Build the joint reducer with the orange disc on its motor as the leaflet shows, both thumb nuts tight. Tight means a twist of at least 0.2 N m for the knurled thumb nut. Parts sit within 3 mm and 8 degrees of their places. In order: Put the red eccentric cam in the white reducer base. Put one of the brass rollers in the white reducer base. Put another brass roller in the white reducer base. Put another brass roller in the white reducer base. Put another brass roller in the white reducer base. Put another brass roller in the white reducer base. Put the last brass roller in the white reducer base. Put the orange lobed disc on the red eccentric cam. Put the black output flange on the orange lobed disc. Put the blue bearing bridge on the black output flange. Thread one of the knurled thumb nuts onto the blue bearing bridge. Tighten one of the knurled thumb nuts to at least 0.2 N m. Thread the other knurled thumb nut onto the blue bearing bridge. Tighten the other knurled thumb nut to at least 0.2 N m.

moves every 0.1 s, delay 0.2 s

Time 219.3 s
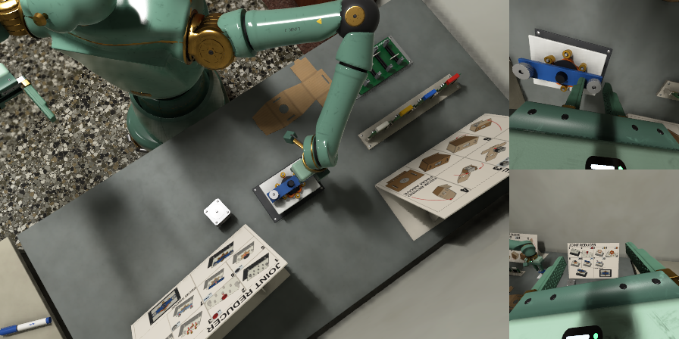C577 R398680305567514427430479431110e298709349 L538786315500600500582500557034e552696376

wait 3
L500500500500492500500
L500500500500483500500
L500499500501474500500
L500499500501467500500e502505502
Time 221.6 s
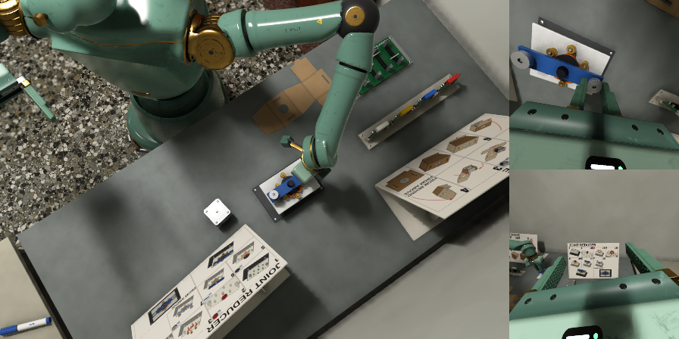C577 R398680305567514427430479432110e298709349 L538786314501600500573499569025e552696376

L500500501500511501500
L500500501500511500500
L500499501500511499500
L500499500500510500500
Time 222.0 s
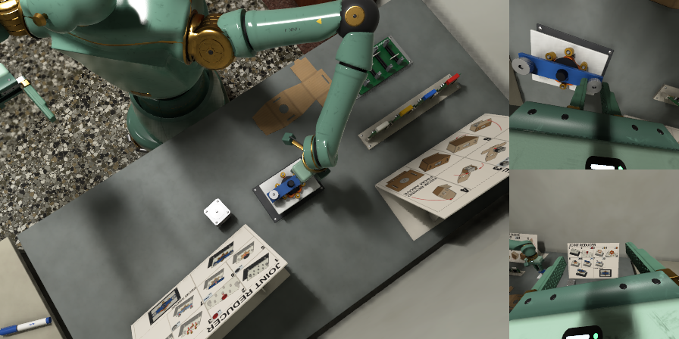C577 R398680305567514427430479432110e298709349 L538786314500600500580500561025e552696376

L500499500500508500500
L501499500500506500500
L500499500500504500500
hold
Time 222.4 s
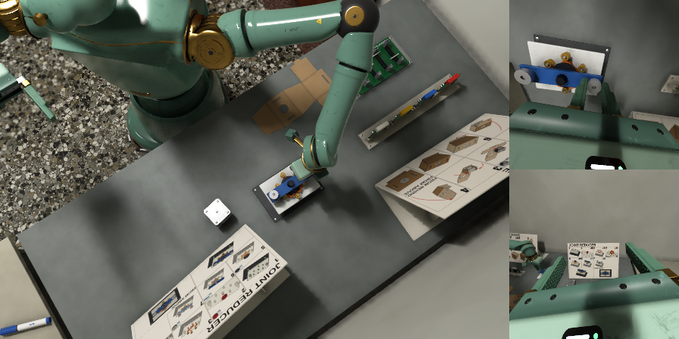C577 R398680305567514427430479431110e298709349 L538786315500600500587500549025e552695376

hold
L500500501500501500510
hold
hold
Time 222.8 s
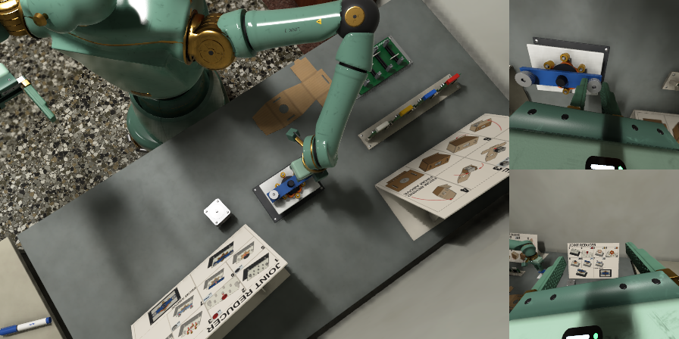C577 R398680305567514427430479431110e298709349 L538786315500600500589500546025e552695376

L500499500
L500494500
L500484501
L498473502499497499500
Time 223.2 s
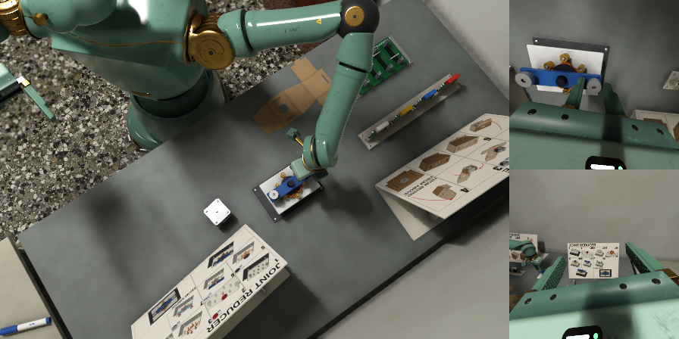C577 R398680305567514427430479431110e298709349 L538786315500600500589500546035e552695376

L496465505497492498500
L494460507495488497516e492483525
L492459508494485497500e491485527
L492460509494484497500e489485525
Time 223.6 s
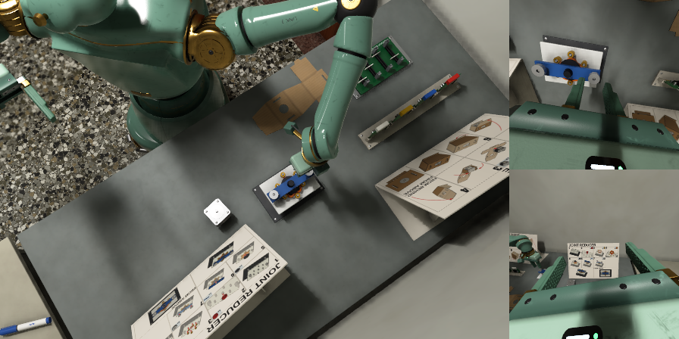C577 R398680305567514427430479431110e298709349 L537774316503600497585499552035e550690380

L492461509494483496500e487485524
L492466508495485497500
L494475507496489498500
L497485504498494499500
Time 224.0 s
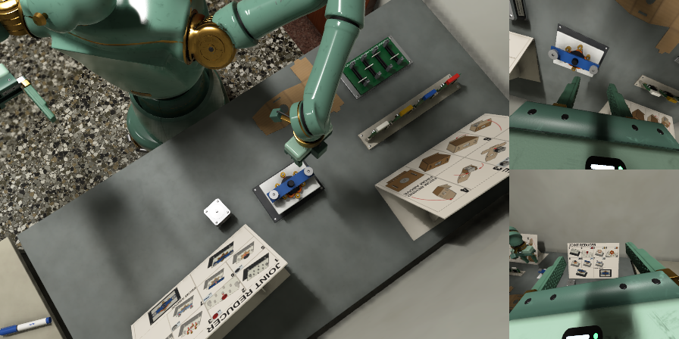C577 R398680305567514427430479431110e298709349 L533757319510599489570501571051e545683392

hold
L500499500500499500500
hold
hold
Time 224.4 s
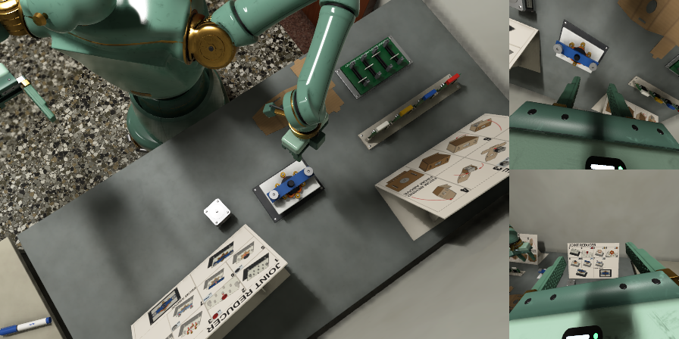C577 R398680305567514427430479432110e298709349 L532751321512598487564502576051e542681396

hold
hold
hold
hold
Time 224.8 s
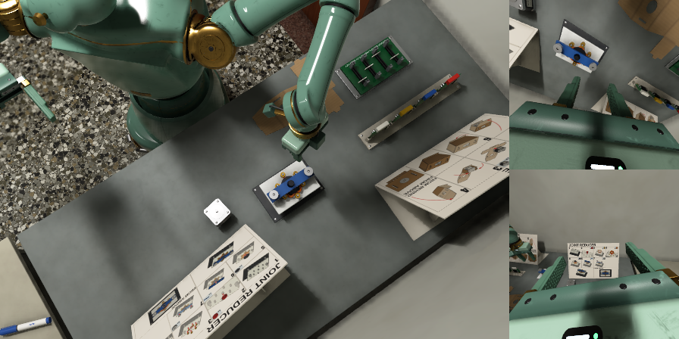C577 R398680305567514427430479431110e298709349 L532751321513598487564502577051e542681396

hold
hold
hold
hold
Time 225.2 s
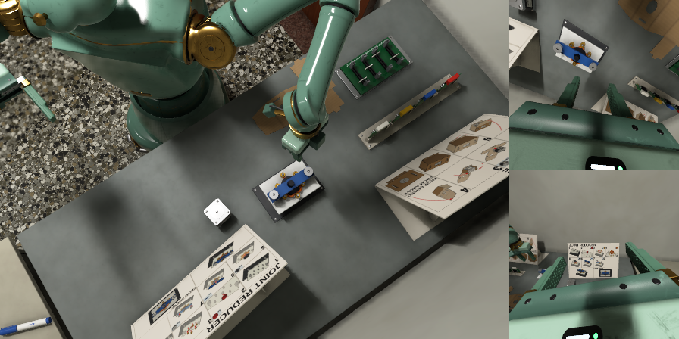C577 R398680305567514427430479431110e298709349 L532751321513598487564502577051e542681396

done
